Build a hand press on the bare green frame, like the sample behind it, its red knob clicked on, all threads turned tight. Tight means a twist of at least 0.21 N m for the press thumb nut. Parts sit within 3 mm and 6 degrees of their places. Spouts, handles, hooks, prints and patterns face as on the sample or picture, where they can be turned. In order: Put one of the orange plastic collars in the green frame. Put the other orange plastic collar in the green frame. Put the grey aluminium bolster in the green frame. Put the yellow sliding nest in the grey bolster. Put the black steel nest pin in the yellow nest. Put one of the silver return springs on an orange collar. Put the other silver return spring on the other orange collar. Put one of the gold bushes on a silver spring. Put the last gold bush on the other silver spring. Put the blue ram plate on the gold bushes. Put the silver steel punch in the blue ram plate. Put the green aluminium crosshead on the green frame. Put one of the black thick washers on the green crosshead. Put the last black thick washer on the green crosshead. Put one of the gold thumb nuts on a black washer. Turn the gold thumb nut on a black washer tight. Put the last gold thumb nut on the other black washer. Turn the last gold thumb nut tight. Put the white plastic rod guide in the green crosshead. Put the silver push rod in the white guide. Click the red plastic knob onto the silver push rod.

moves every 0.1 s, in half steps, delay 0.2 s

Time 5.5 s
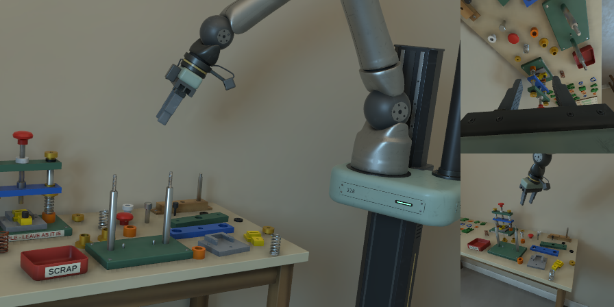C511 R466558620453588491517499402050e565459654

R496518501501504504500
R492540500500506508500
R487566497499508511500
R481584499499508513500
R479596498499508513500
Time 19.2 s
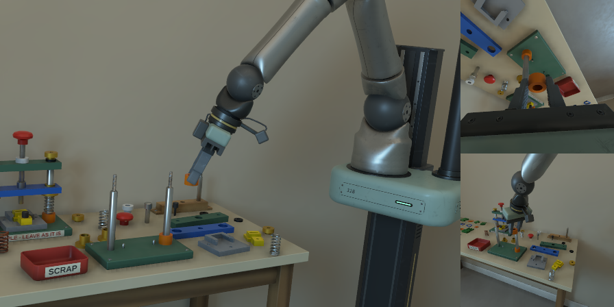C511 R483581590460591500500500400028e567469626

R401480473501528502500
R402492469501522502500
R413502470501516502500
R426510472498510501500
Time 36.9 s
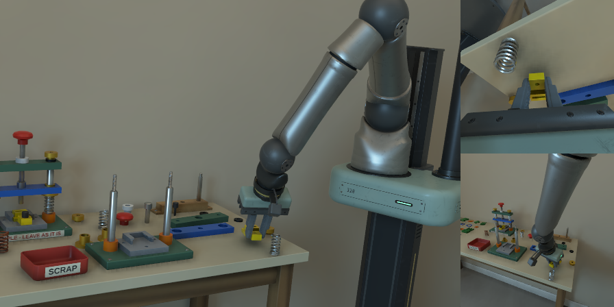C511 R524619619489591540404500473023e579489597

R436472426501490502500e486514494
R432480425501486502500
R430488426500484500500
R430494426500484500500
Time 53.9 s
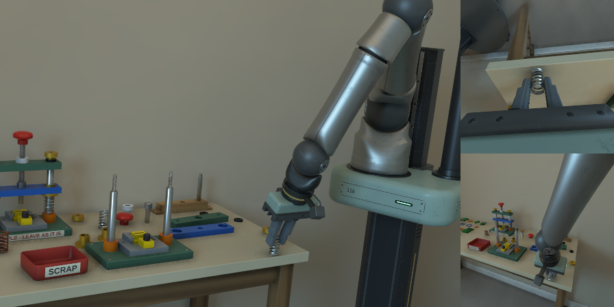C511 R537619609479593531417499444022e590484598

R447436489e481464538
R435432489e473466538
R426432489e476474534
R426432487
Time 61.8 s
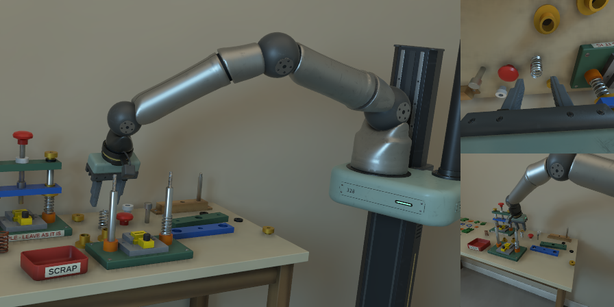C511 R436611627479593531417500444044e528516620

R500510500498500501500
R500524500
R500532500
R500532500
R500526500
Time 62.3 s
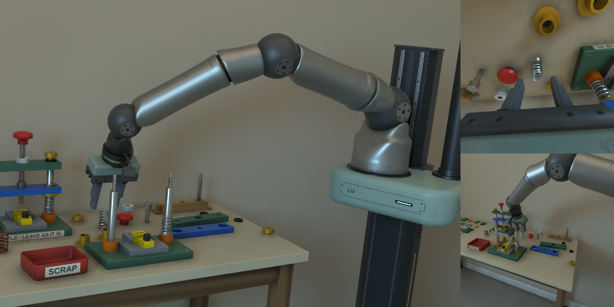C511 R436615626479593531417500444044e527518620

R500520500
R500510500
hold
hold
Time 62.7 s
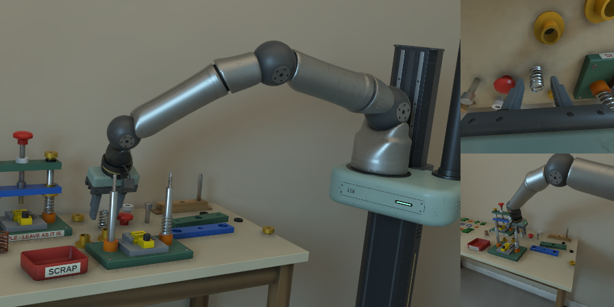C511 R436620626479593531417500444044e527521620

hold
R500500500500500500460
R500500500500500500460
R500500500500500500465
hold
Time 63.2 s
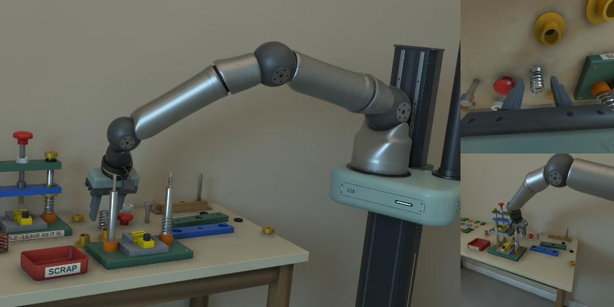C511 R436620626479593531417500444023e526521620

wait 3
R502484493500498500500
R505468482500496500500
R512450461500490500500
R518440443501484498500
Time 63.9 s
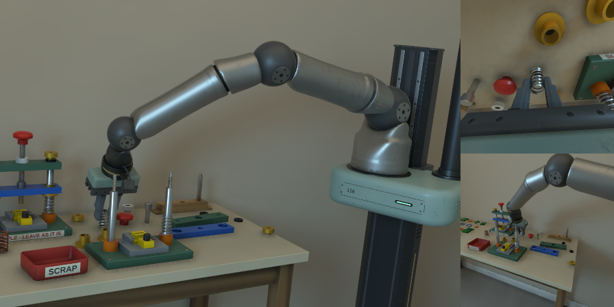C511 R437618625478593530418499443022e528518619

R519430435502480499500
R519426433500478500500
R518420437500478500500
R517418441500478500500
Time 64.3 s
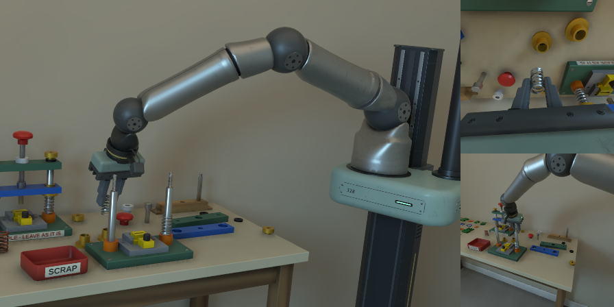C511 R440604613475593528426500433022e535508615

R515416442499478498500
R514416444499478498500
R515420440500478500500
R518430437500476500500
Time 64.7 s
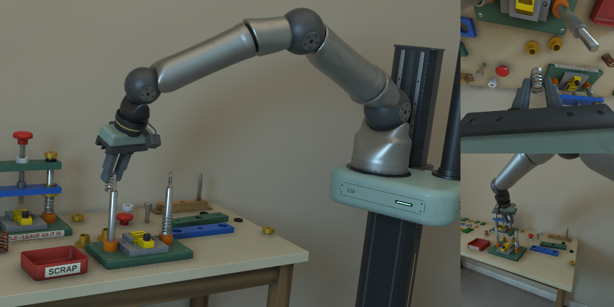C511 R444586600471593523438500421022e541498615

R518450435500478500500
R517474439500482500500
R512494451500488500500
R510506468500494500500
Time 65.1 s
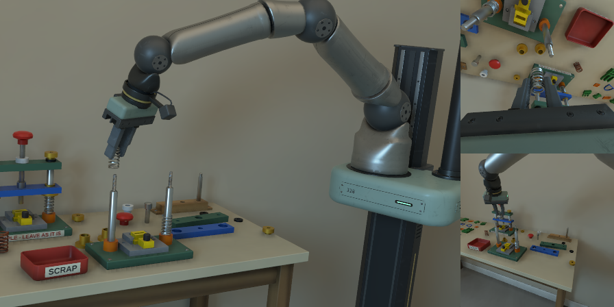C511 R448572586467593518452500412022e546495613

R504506484
hold
hold
hold
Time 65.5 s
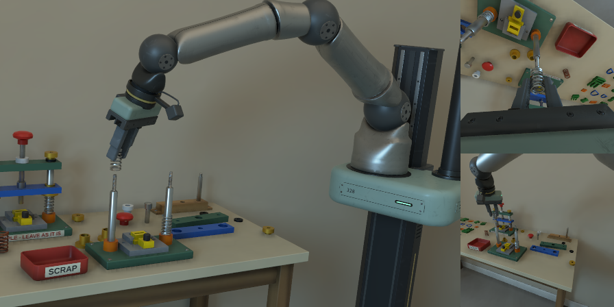C511 R449573580467593517456500410022e546496612

hold
R500520500
R499538498500498500500
R499546498
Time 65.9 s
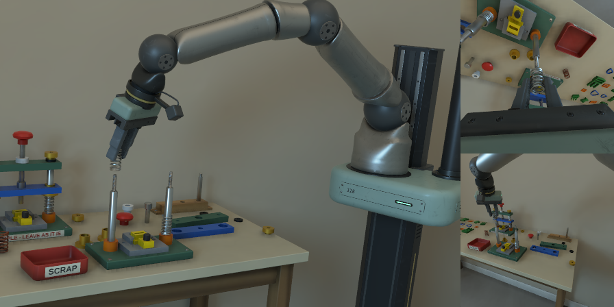C511 R449574580467593516456500410022e546496611

R500544500
R500536500
R500526500
hold
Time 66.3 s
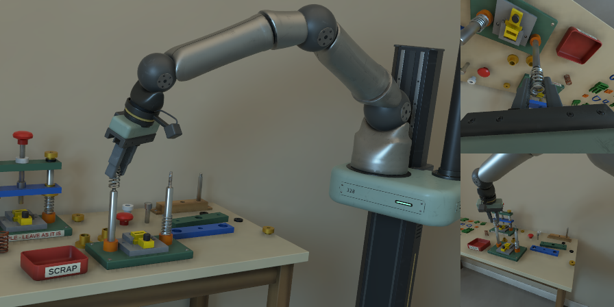C511 R449584580467593516457500410022e545500610

hold
hold
R500500500
R500504500500500500508
R500518500
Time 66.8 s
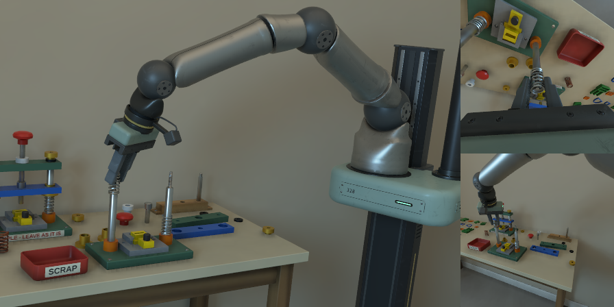C511 R449585580467593516457500410022e545501610

R500532500501500502500
R500538500502500508500
R500534500506500515508
R500530500510500520500
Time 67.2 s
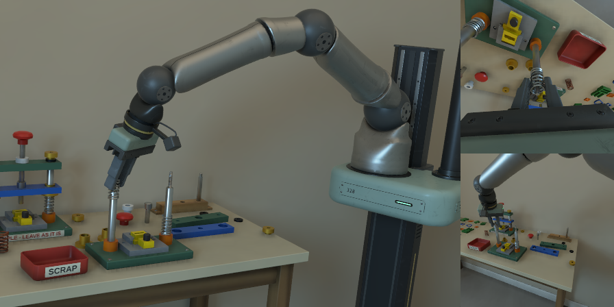C511 R449590580465592516457500410023e545503608

R498524501512500522500
R496522501513500523500
R498524501511500524500
R500524500510500522500
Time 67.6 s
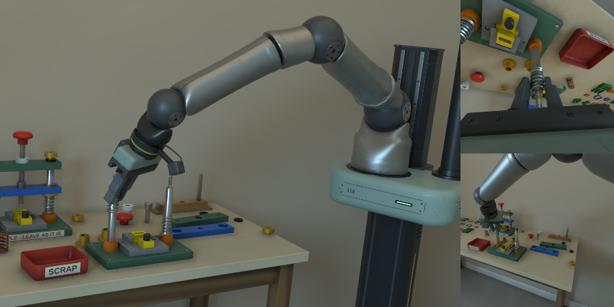C511 R449596580453585523457500410023e552507600

R498526501510500520500
R498540501
R500548500501500504500
R500542500
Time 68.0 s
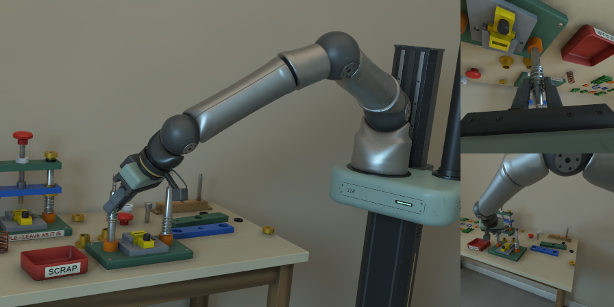C511 R449602581440575529457500410023e557516592

R500528500
R500514500
Re493498504
hold
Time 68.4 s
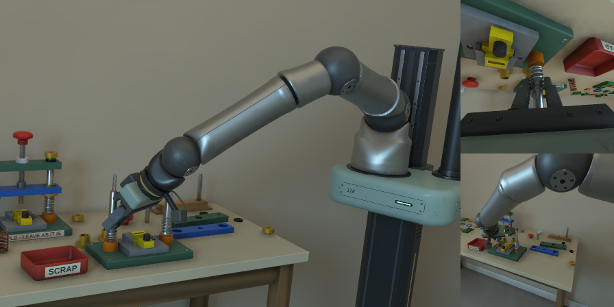C511 R449610581440574529457500410023e557520591

hold
R500500500500500500513
hold
hold
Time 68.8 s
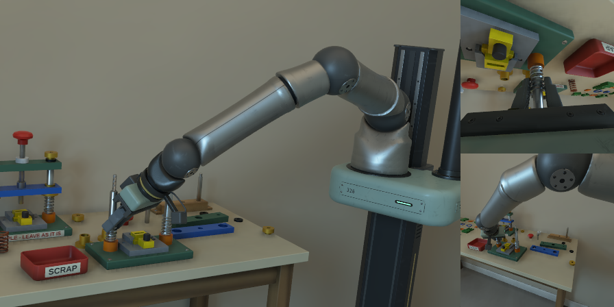C511 R449610581440574529457500410023e556520591

hold
R502498499
R509488495
R522472490
R539450489499496498500
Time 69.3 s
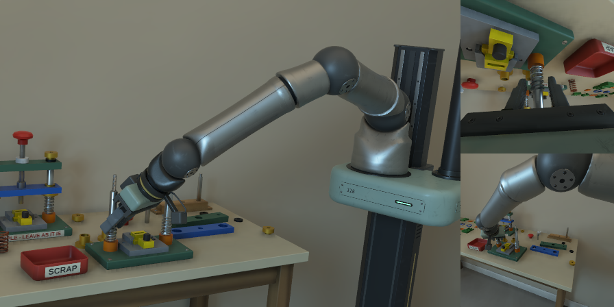C511 R449610580440574529457500410036e557519591

R552434492499492496500
R550428501499488496500
R541432512498484494500
R521444525498480492500
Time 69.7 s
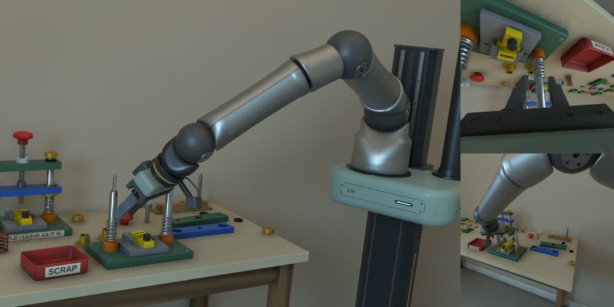C511 R458598578440575525461500408036e566504592

R502456537497478490500
R480474547497476490500
R462486558497472488500
R450500566499470488500
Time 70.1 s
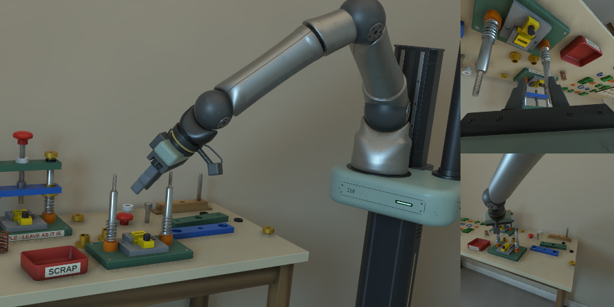C511 R461587585441579515476500403036e565488604

R440512568499470488500
R437524557499472488500
R437534544499472490500
R445548525500474492500
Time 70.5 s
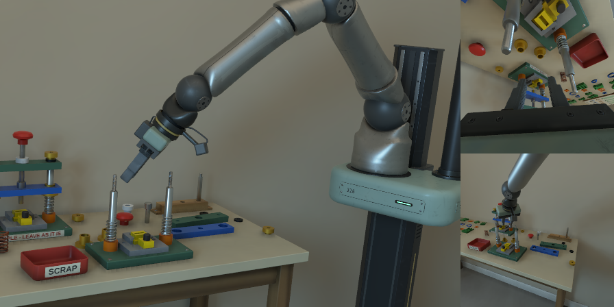C511 R450588599446584501498500400036e547484624

R451558509500476492500
R458570491500480492500
R465576477500482494500
R476572465501486496500
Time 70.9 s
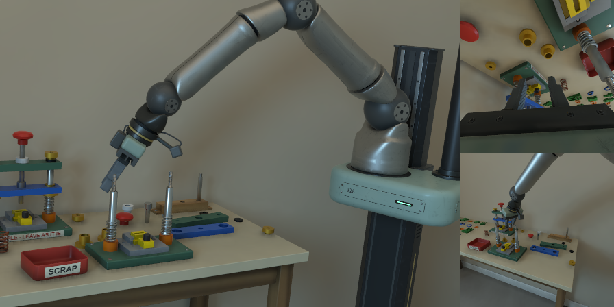C511 R438599603453588492517500401036e530494636

R484560465501490496500
R490544472
R493528481500496500500
R497512490
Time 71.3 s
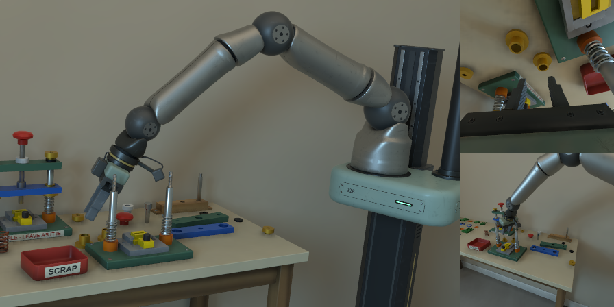C511 R433613596458590488526500403036e523508634

hold
R500500500
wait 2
R502516499500500500497
R501532498499502498497
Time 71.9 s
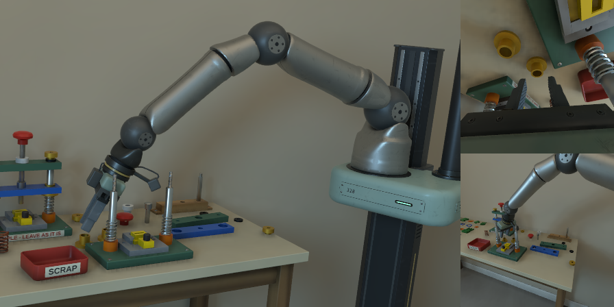C511 R432616594457590488527500404036e523510634

R499536498
R500528500
R500514500
hold
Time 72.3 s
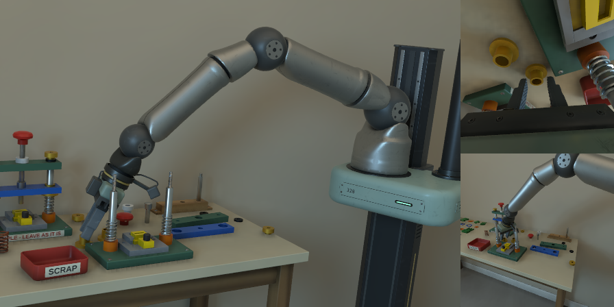C511 R432622594458590488526499404033e521515633

hold
hold
R500500500502500499467
hold
hold
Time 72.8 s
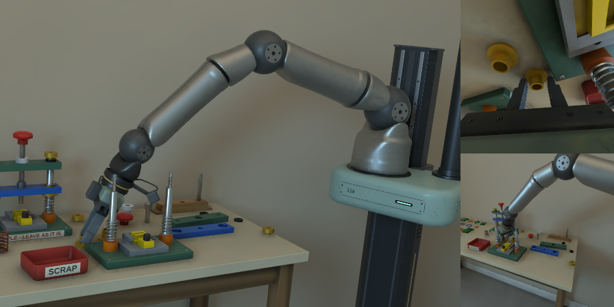C511 R432623594458590488526499404032e521515632

hold
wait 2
R495482505500502500500
R491462511500508500500
R482438519500518500500
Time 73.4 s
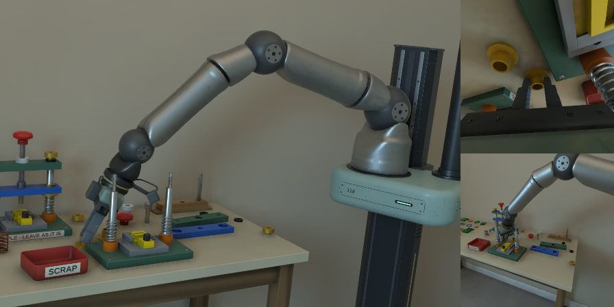C511 R432623594458590489526500404022e521515632

R477420523500528500500
R482404517501532502500
R497400503500532500500
R512402484500530500500e533456478
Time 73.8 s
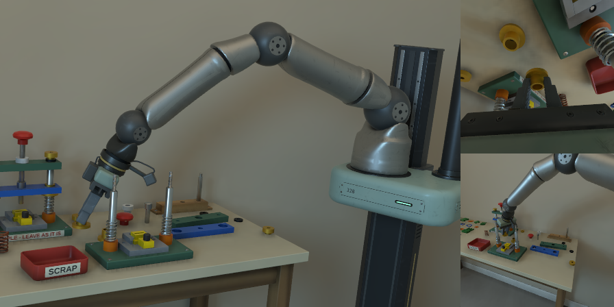C511 R428608599457590495510500401022e525507631

R526406472500526500500
R537414461500524500500
R546424454502524499500
R551438451502526499500
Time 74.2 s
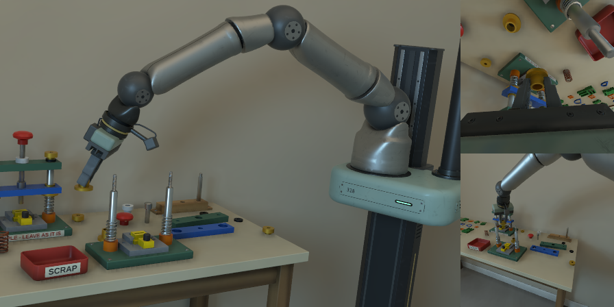C511 R432587595457590504489500401022e534497626

R555454452500530500500
R551478459500530500500
R542496470500524500500
R528508482500518500500
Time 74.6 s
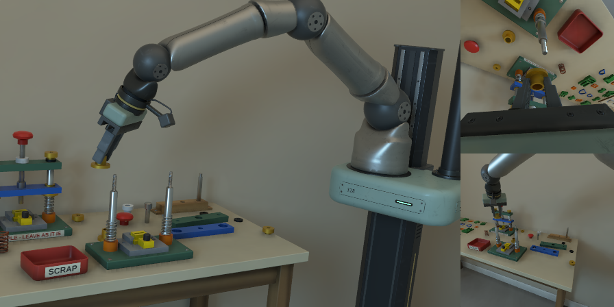C511 R443575584459590514468500405022e543493617

R520510488500512500500
R511506493500506500500
hold
hold
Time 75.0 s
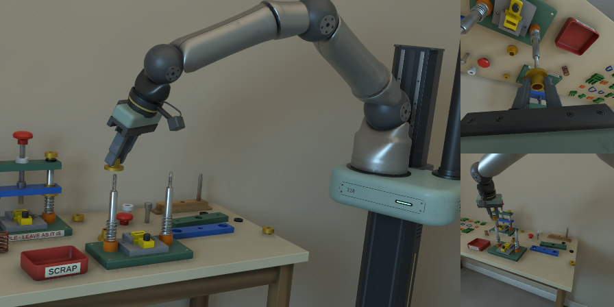C511 R449576580461590519457500410022e546494613

hold
hold
R500520500
R500538500500502500500
R500546500
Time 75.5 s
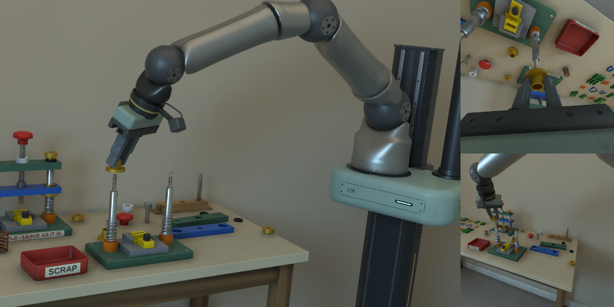C511 R449576580460590519457500410022e546495613

R500542500
R500536500
R500524500
R500510500
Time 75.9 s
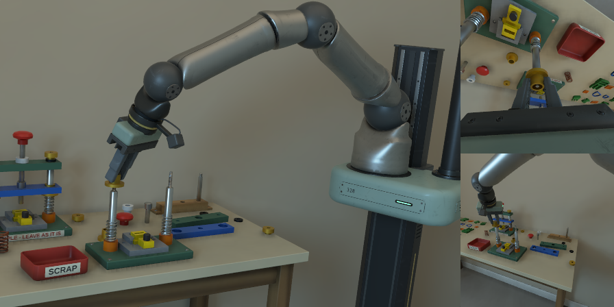C511 R449586580461590519456500410022e544499611

hold
hold
hold
R500518500
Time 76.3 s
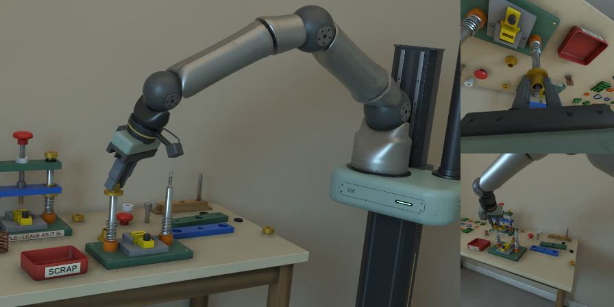C511 R449589580461590519456500410022e544500611

R500538500
R500552500
R500554500
R500544500
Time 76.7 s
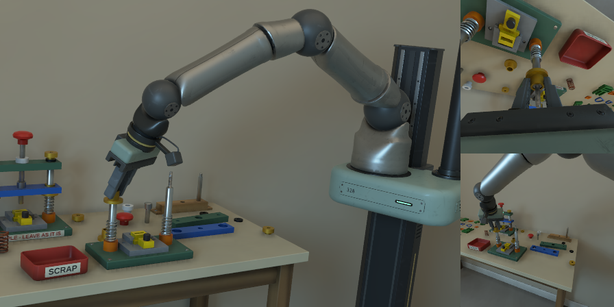C511 R449596580461590519456500410022e543503609

R500528500
R502512499
hold
R500500500
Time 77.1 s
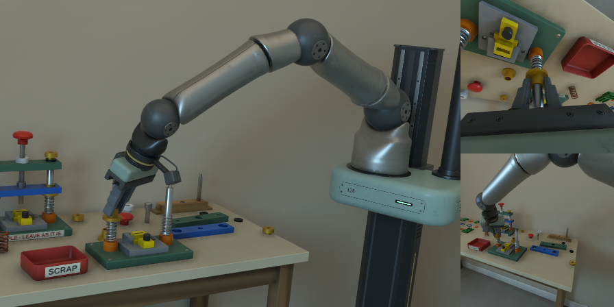C511 R449603580461590519456500410022e542507608

hold
R500500500500500500521
hold
hold
hold
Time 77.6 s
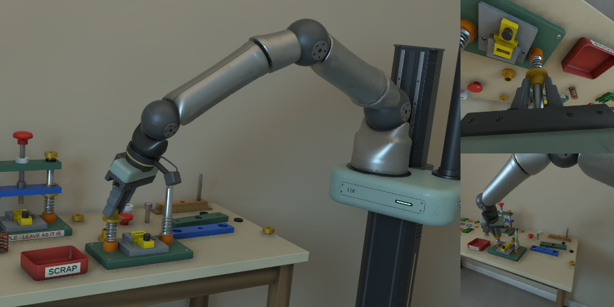C511 R449603580461590519456500410042e542507608

R500498500
R506486498
R513468494
R511440493
R505420496
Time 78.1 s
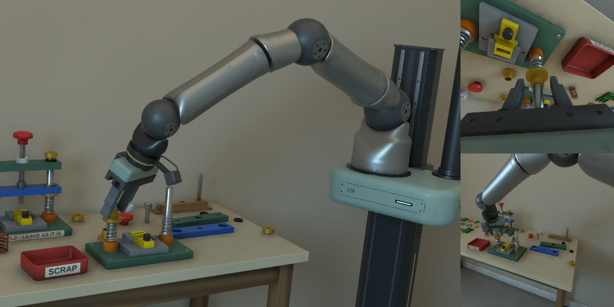C511 R450600580461590519456500410042e543504608

R499408504499502498500
R495406512499504498500
R488410524500504500500
R481418538
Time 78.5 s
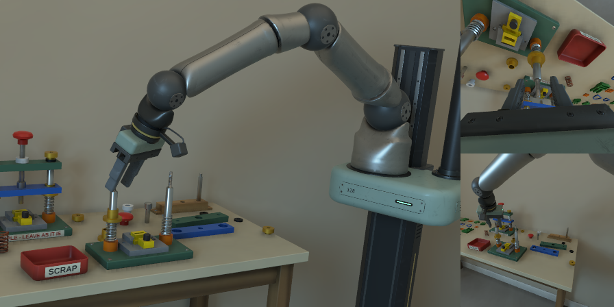C511 R451583580461590519455500411042e546495612

R475438552500502500500
R470460564
R470484564502502499500
R473506559502504499500
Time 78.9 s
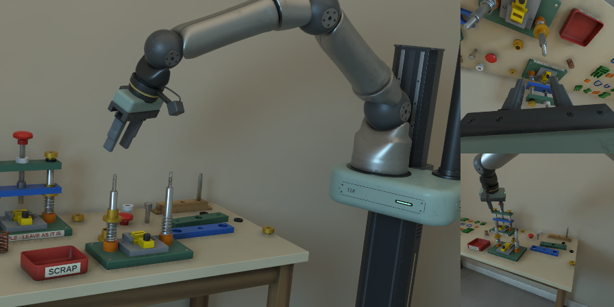C511 R446567589462590520453500412042e546489619

R479534551500504500500e481504522
R485556544500504500500
R489576536501504502500
R495592526501506502500
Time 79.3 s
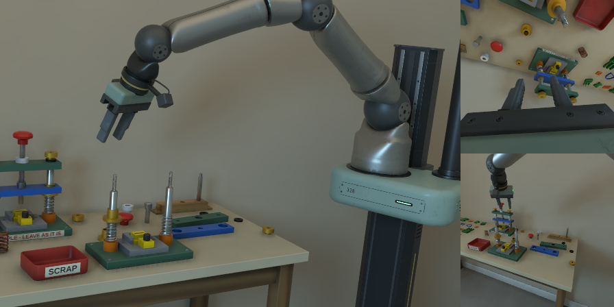C511 R441570602462590521451500413042e542490623

R499598519500506500500
R501598512500506500500
R504598507500506500500
R507594504500506500500
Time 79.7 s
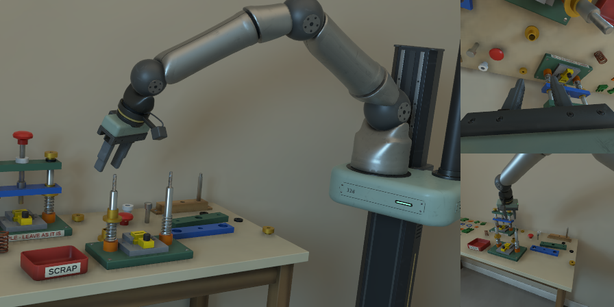C511 R440590607463590523448500415042e537498620

R507582502
R504570501501504502500
R504550499
R503534497500502500500
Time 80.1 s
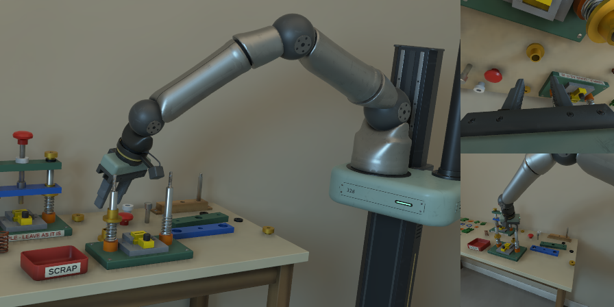C511 R441610608464590525444500417042e534508616

R502516499
hold
hold
hold
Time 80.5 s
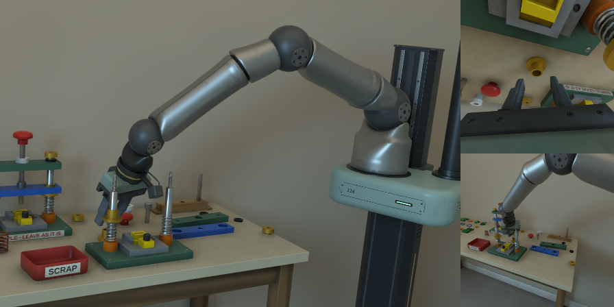C511 R442616608464590525443500418042e534511615

hold
R500516500
R499530498
R499534498
R500528500
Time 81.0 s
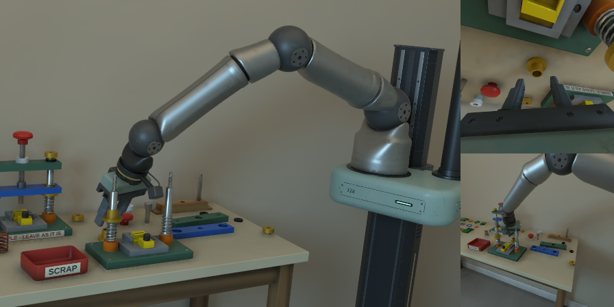C511 R442618608464590525443500418042e533514614

R500516500498500501500
hold
hold
R500500500
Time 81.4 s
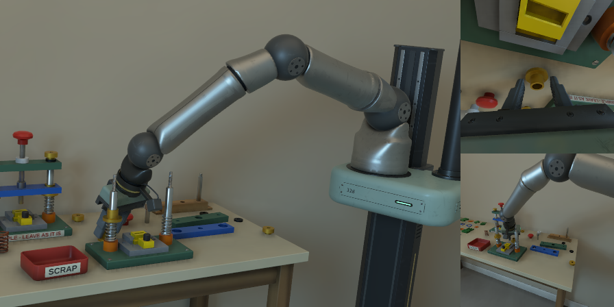C511 R442623608464590525443500418042e532516614

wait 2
R500500500500500500460
R500500500502500499460
R500500500502500499460
R500500500500500500490
R500500500500500500490
